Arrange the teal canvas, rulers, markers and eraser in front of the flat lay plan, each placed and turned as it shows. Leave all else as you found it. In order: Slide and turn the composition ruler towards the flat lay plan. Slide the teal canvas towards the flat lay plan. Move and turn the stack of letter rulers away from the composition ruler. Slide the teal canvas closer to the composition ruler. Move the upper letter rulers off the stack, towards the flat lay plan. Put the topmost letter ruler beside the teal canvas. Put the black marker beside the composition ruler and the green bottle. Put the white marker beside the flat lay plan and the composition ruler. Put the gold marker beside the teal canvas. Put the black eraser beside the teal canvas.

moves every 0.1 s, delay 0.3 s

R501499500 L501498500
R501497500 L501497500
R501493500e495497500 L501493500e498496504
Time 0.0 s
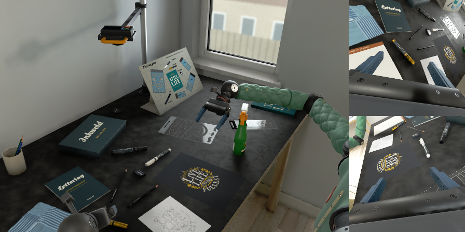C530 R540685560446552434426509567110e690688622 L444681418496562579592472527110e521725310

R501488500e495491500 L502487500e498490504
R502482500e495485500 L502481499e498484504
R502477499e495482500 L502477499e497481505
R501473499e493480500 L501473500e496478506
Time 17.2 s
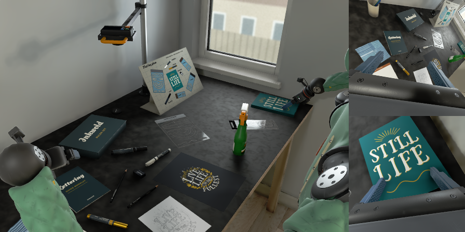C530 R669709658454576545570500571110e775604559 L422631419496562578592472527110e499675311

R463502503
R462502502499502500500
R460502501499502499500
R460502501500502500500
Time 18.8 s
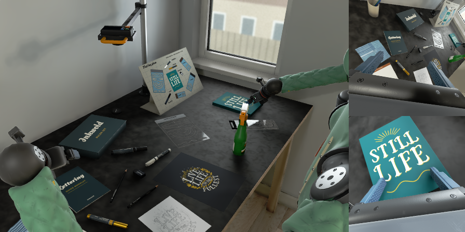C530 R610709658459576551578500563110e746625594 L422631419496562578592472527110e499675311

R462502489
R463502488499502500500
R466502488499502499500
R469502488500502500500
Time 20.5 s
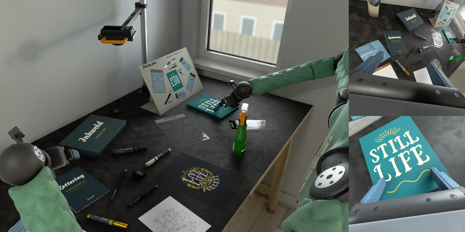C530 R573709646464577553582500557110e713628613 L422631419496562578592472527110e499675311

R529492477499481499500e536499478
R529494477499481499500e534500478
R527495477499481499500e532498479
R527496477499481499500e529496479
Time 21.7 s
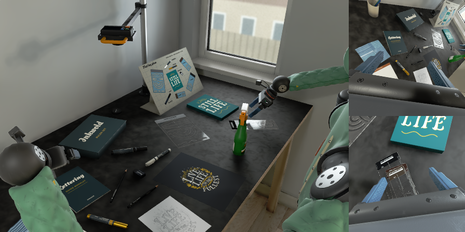C530 R606701620441580512519500598104e757621584 L423631419496562579592472527110e499675311

R512505491500492499500
R506503495
hold
hold
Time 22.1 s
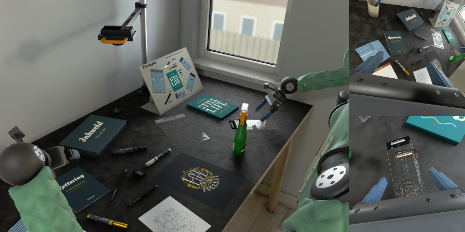C530 R616702612441580499498500600104e763620577 L423631419496562578592472527110e499675311

hold
R491507499
R483516498
R482521498
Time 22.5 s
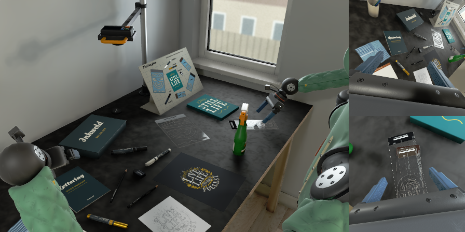C530 R617704611441581497495500600104e764620576 L422631419496562578592472527110e499675311

R489519499e484505517
R496513499e488505511
R500507499e493502507
R501504498e493503506
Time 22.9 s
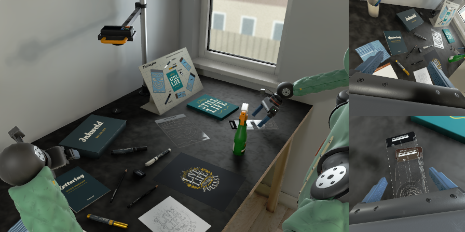C530 R611711611441581497495500600104e758620582 L422631419496562578592472527110e499675311

R500502499
R500501499
hold
hold
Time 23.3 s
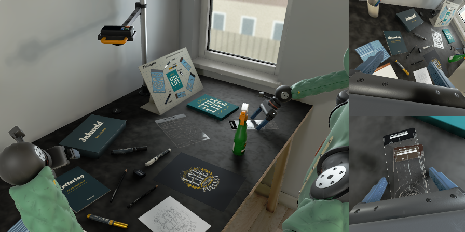C530 R610714611441581497495500600104e756621584 L423631419496562578592472527110e499675311

hold
R500501500500500500486
hold
hold
hold
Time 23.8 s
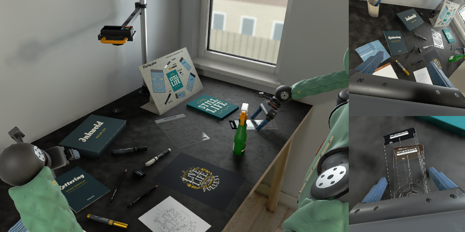C530 R610714611441581497495500600104e756622585 L422631419496562578592472527110e499675311

hold
R500501499500500500496
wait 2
R500492500500501500500
R501483502500503500500
R504478507500509500500
R506480513500515500500
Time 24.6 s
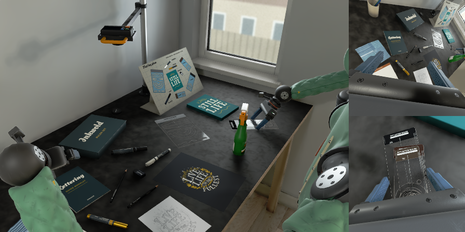C530 R610714611441581497495500600093e756622585 L422631419496562578592472527110e499675311

R508484516500518500500
R508487517501518500500e504503496
R507491517501519500500
R507492517500519500500
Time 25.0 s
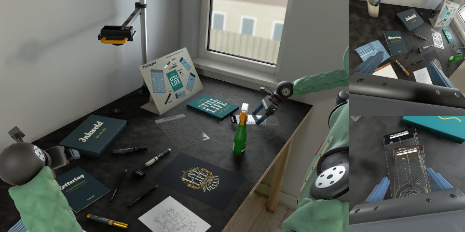C530 R611707614441581504507500600093e759620582 L422631419496562578592472527110e499675311

R507493518500519500500
R508494517500519500500
R508495516500518500500
R508495516501519500500e497509505
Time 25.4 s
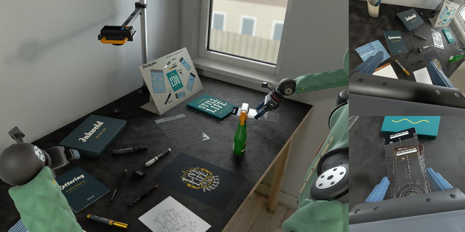C530 R614703622445581520534500594093e761621579 L422631419496562578592472527110e499675311

R507497517501519500500e494509507
R507498517500519500500e492508508 Le499501503
R507499517500519500500
R507498517500519500500
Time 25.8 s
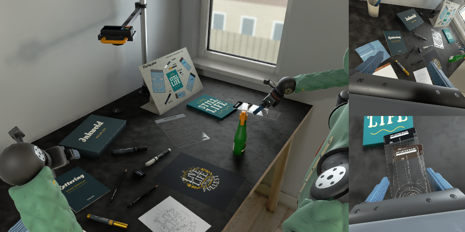C530 R617702630452581534558500581093e761623579 L422631419496562578592472527110e499675311

R508500517500519500500
R508501517501519500500
R507502516501518500500
R507502516500519500500
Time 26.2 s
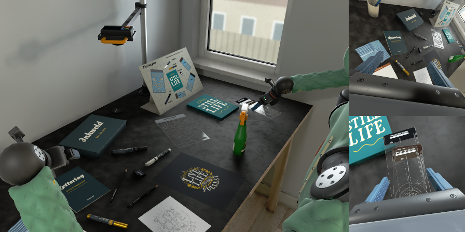C530 R620702637463581546578500562093e759626582 L422631419496562578592472527110e499675311

R507504516500519500500e482505516
R508505517500519500500
R507506517500518500500
R507508516500518500500
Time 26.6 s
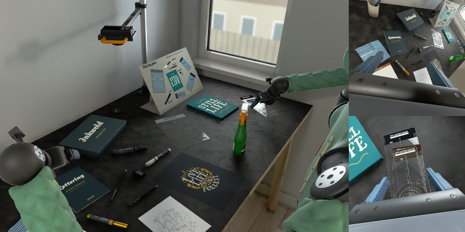C530 R623703645477581554592500539093e755627586 L422631419496562578592472527110e499675311

R506512513500516499500
R506513511501513499500
R504512506501508500500
R502511502
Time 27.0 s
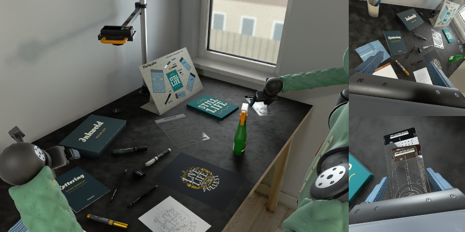C530 R626707652492581558599501512093e749628592 L422631419496562578592472527110e499675311

R501507499
R500503499
R500500499
R500499499
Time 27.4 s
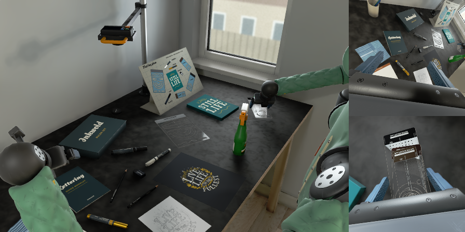C530 R627713656501581559600500499093e744628595 L422631419496562578592472527110e499675311

hold
hold
R501499499500500500512
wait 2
R500499499
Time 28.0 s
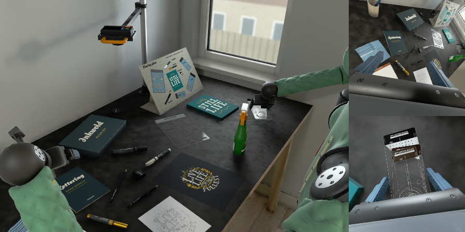C530 R627714656500581559600500499093e743628596 L422631419496562578592472527110e499675311

hold
hold
hold
hold
R497487499
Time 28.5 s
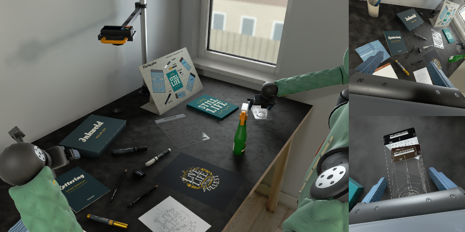C530 R627714656500581559600500499105e743628596 L422631419496562578592472527110e499675311

R492474498500499500503
R477468495501496500500
R463468492501493500500
R453472491502492500500
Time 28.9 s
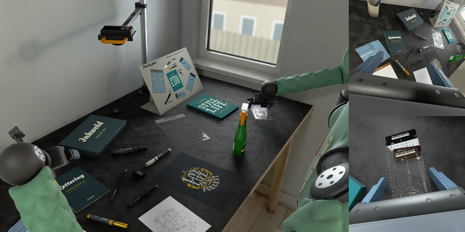C530 R626711656500581559600500500105e743628596 L422631419496562578592472527110e499675311

R452476491502492500500
R450479490502491500500
R449481490502491500500
R448484490502491501500
